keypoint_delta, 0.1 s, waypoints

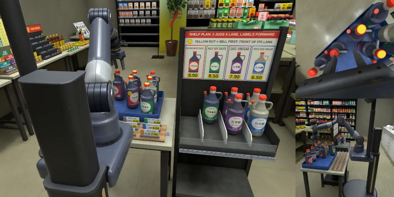R -197 383 1283, 13 98 15, 82 -2 -57, 52. Base. Camera 642, -1 44 90, 100 2 0

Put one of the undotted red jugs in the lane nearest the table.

R472500524500500502500501502 B500500500
